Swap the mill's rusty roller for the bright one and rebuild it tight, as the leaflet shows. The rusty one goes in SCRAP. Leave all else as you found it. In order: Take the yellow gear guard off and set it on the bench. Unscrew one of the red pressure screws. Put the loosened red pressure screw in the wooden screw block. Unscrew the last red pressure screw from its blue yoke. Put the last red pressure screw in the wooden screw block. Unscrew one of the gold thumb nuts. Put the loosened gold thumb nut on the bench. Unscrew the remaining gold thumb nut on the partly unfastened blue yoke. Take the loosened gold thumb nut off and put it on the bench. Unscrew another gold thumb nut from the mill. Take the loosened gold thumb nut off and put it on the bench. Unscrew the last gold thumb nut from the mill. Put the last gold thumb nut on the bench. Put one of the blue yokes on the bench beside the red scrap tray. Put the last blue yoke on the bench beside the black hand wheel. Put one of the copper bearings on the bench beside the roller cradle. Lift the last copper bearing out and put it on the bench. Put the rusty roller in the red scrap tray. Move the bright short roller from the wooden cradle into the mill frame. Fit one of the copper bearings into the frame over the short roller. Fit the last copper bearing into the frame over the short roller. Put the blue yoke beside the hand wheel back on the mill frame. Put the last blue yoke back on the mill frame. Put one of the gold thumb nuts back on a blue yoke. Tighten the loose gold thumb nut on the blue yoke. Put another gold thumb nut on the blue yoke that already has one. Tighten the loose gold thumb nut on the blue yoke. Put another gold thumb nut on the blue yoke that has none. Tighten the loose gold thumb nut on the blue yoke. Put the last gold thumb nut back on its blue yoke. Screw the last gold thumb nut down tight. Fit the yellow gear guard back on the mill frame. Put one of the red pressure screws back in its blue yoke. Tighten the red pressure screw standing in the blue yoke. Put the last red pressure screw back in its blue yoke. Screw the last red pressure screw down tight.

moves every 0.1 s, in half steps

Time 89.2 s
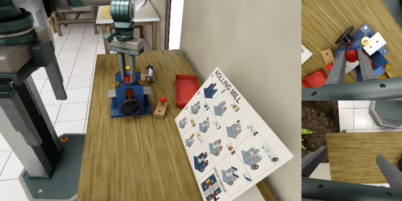C538 R442579327500600500501500600128e368520286 L473615422500600500409500541029e476548507

L498498503500592500509
L497498501500630500500
L497498501500642500500
L497498501500646500500
L497498501500646500500e500506496
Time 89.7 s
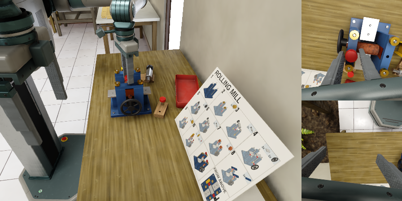C538 R442579327500600500501500600128e368520286 L473615422500600500466500594038e477550507

L499498502500646500500
L499498502500646500500
L499500502500646500500
L497498501500646500500
L496498502498646499500e500502500
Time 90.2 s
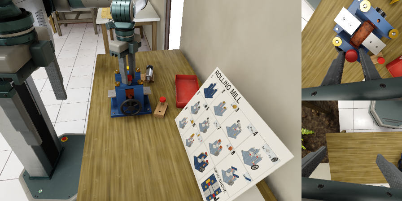C538 R442579327500600500501500600128e368520286 L473615422500600500555500584038e477552507

L496498502498646499500
L498498503498646499500
L498498503501646498500
L498498503501646498500
L499498502500646500500
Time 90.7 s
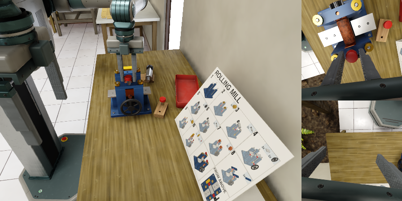C538 R442579327500600500501500600128e368520286 L473615422500600500599500486038e477552507

L497498501500644500500
L499498502500644500500e500502500
L497498501500646500500
L498498503500646500500
L497498501500646500500
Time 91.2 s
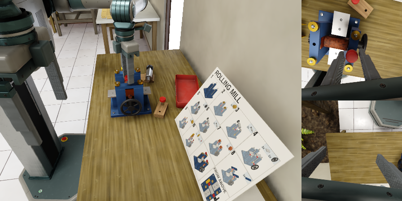C538 R442579327500600500501500600128e368520286 L473615422500600500548501413038e477553506

L498498503498646499500
L499500502498646499500e500504500
L498500503500646500500
L499498502500644500500
L497498501500640500500
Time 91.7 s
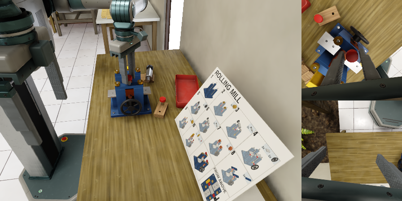C538 R442579327500600500501500600128e368520286 L473615422500600500441500419038e477554506

L497498501500616500500
L498498503500586500500
L498498503500550500500
hold
hold
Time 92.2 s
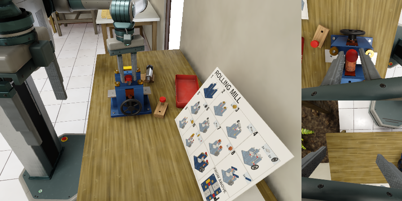C538 R442579327500600500501500600128e368520286 L473615422500600501406500465038e477555506

L497498501500502500487
hold
hold
L499498502
L499498502498492499500
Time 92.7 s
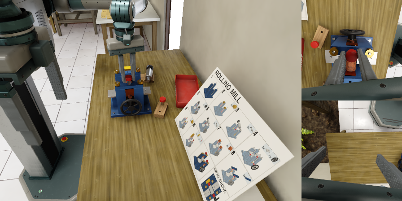C538 R442579327500600500501500600128e368520286 L473615422500600501406500466029e477555506

L499498502498452499495
L499498502498408499500e500496500
L499498502500372500500
L499498502500358500500
L499498502500354500500e500496500
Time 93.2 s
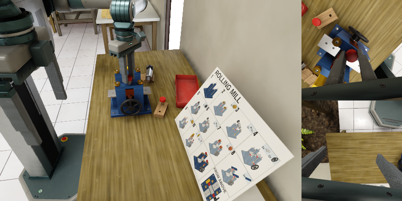C538 R442579327500600500501500600128e368520286 L473615422500600500451500413029e477554506

L499498502500352500500
L499498502500352500500
L499498502500352500500
Re502500501 L499498502500352500500e500494500
L498498503500352500500
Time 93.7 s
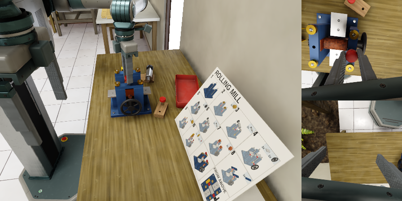C538 R442579327500600500501500600128e368520286 L473615422499600500541500409029e477554507

L498498503501352498500
L498498503501352498500
L498498503500352500500
L498498503500352500500e499490497
L498498503500352500500
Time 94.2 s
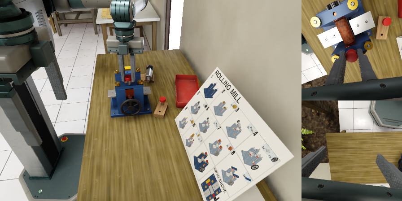C538 R442579327500600500501500600128e368520286 L473615422500600500600500500029e477552507

L498498503500352500500
L498498503500352500500
L498498503500352500500
L498498503500352500500
L498498503500352500500
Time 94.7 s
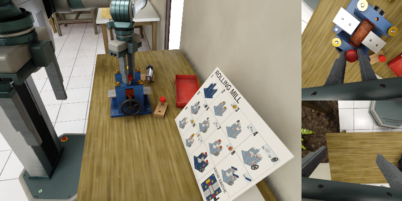C538 R442579327500600500501500600128e368520286 L473614422500600500550500586029e477551507

L498498503500352500500
L498498503500352500500e500490493
L498498503500352500500
L496498502500352500500
L496498502500352500500
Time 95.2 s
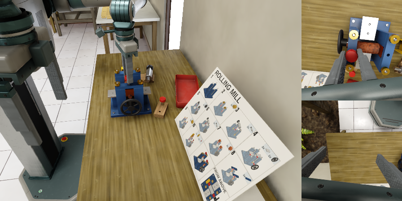C538 R442579327500600500501500600128e368520286 L473614422500600500451500587029e477549507

L496498502500358500500
L496498502500398500500e500492500
L496498502500442500500
hold
hold
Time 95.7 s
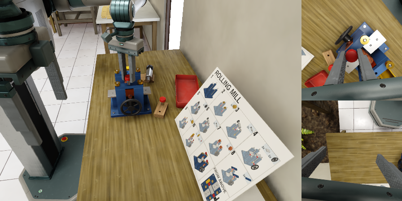C538 R442579327500600500501500600128e368520286 L473614422500600500412500547029e476548507

hold
hold
L499498502500546500510
L499498502500592500509
L499498502500630500500
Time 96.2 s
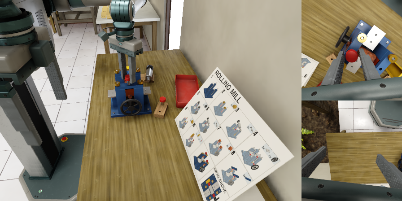C538 R442579327500600500501500600128e368520286 L473614422500600500429500570038e477548507

L498498503500642500500
L498498503500644500500
L497498501500646500500e500504500
L497498501500646500500
L497498501500646500500
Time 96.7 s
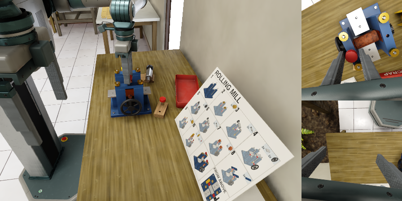C538 R442579327500600500501500600128e368520286 L473614422500600500513500599038e477550507

L499498502500646500500
L499498502500646500500
L498500503500646500500
L498498503500644500500e500504496
L496498502500644500500
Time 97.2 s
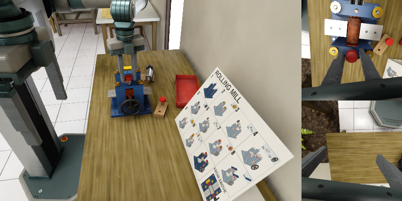C538 R442579327500600500501500600128e368520286 L473614422500600500595500531038e477552507

L497498501500646500500
L497500501500646500500
L499498502498646499500
L498498503498646499500e500502500
L498498503498646499500
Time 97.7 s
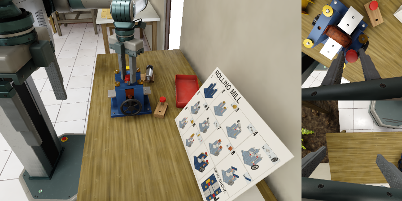C538 R442579327500600500501500600128e368520286 L473614422500600500575500434038e477553507

L498498503500646500500
L497498501500646500500
L497498501500646500500
L499498502498644499500
L498498503498644499500e500502500
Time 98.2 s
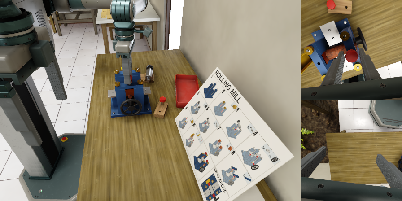C538 R442579327500600500501500600128e368520286 L473614422499600500483500402038e477554506

L498498503498644499500
L498498503500646500500
L499498502500642500500
L499498502500618500500
L499498502500586500500
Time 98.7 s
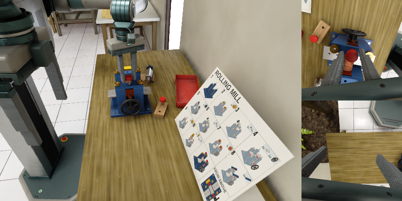C538 R442579327500600500501500600128e368520286 L473614422500600500410500457038e477554506

L497498501500548500500
hold
L497498501498508499500
L498498503498502499487
L498498503
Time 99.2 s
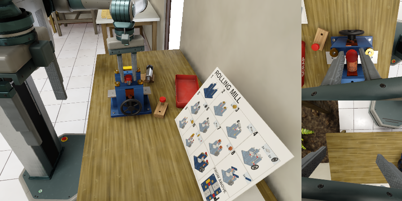C538 R442579327500600500501500600128e368520286 L473614422500600500404500472038e477555506

hold
hold
hold
hold
hold
hold
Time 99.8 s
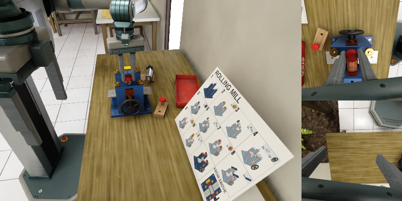C538 R442579327500600500501500600128e368520286 L473614422500600500404500471029e477555507

L499498502500492500495
L499498502500454500500
Re502500501 L499498502500408500500e500494496
L499498502500374500500
L499498502500358500500
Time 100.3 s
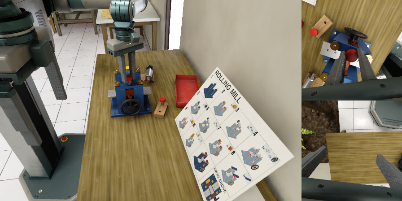C538 R442579327500600500501500600128e368520286 L473614422500600500429500430029e477554507

L499498502500354500500
L499498502500352500500e500494500
L499498502500352500500
L499498502500352500500
L499498502500352500500
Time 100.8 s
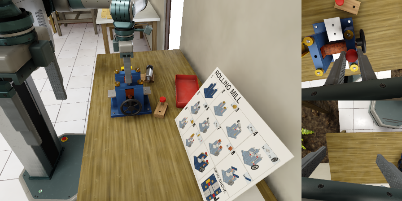C538 R442579327500600500501500600128e368519286 L473614422500600500525500403029e477553507

L499498502500352500500
L498498503500352500500e499492497
L498498503500352500500
L498498503500352500500
L498498503500352500500
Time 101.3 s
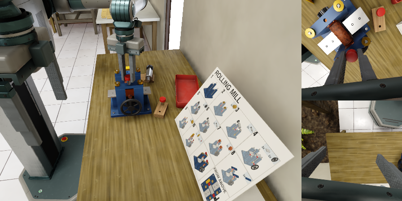C538 R442579327500600500501500600128e367520286 L473614422500600500596500473029e477552507

L498498503500352500500
L498498503500352500500
L498498503500352500500
L498498503502352501500e500494496
L498498503500352500500
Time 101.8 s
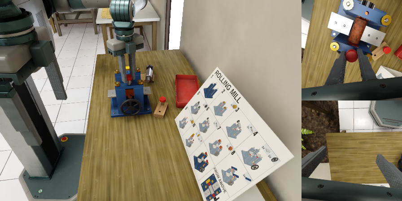C538 R442579327500600500501500600128e368520286 L473614422500600500572500569029e477551507

L498498503500352500500
L498498503500352500500e499488497
L498498503500350500500
L496498502500350500500
L496498502500352500500
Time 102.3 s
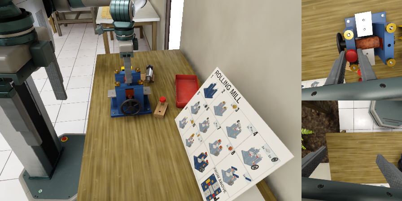C538 R442579327500600500501500600128e368520286 L473614422500600500486500599029e477549507

L496498502500352500500
L496498502500360500500
L496498502500398500500
hold
hold
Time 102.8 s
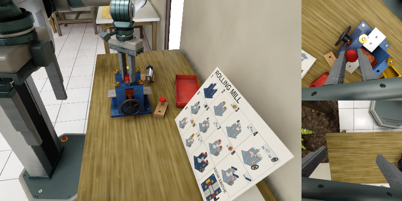C538 R442579327500600500501500600128e368520286 L473614422500600500416500554029e477548507

L497498501500494500500
hold
hold
hold
L496498502500546500510e500500500
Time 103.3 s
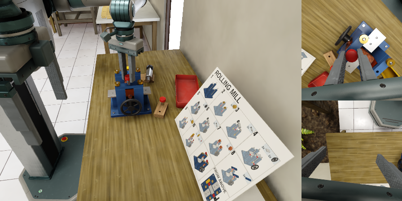C538 R442579327500600500501500600128e368520286 L473614422500600501415500553029e476548506

L496498502500592500509
L498498503500630500500
L499498502500640500500
L499498502499644502500e501508503
L499498502500646500500
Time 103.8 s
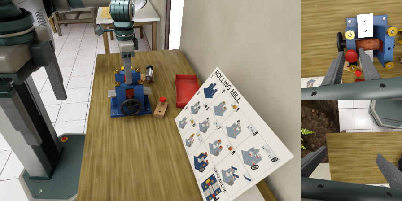C538 R442579327500600500501500600128e368520286 L473614422500600500478500598038e477550507

L499498502500646500500
L499500502500646500500
L499498502500646500500
L498498503500646500500
L498498503500646500500e500504500
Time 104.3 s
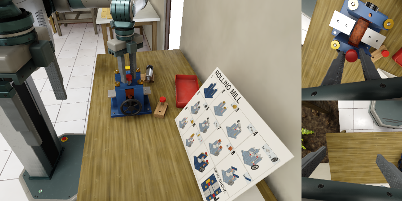C538 R442579327500600500501500600128e368520286 L473614422500600500579500561038e477551507

L496498502500644500500
L497498501500644500500
L497498501500646500500
L499498502500646500500
L498498503498646499500e500500500
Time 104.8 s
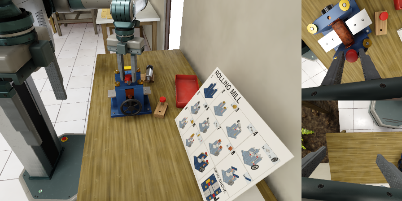C538 R442579327500600500501500600128e368520286 L473614422499600500593501464038e477553506

L498498503498646499500
L498498503498646499500
L497498501500646500500
L497498501500646500500
L497498501500646500500
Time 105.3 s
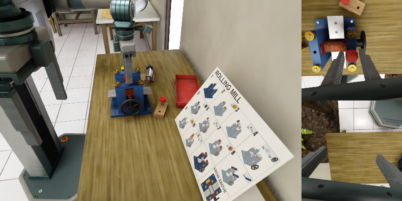C538 R442579327500600500501500600128e368520286 L473614422500600500527500404038e477553506

L498500503500646500500e500502500
L498500503500644500500
L498498503498644499500
L499498502498646499500
L499498502500642500500
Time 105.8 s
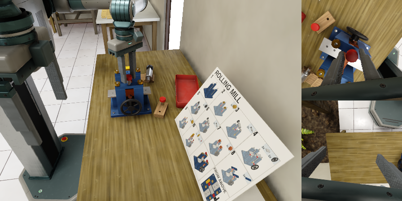C538 R442579327500600500501500600128e368520286 L473614422500600500432500427038e477554507

L499498502500616500500
L497498501500584500500
L497498501500548500500
L496498502500524500500
hold
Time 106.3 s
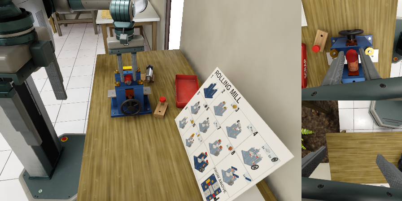C538 R442579327500600500501500600128e368520286 L473614422500600500403500477038e477555506

L498498503500502500487
hold
hold
hold
L499498502500492500495
L499498502500454500500e500494500
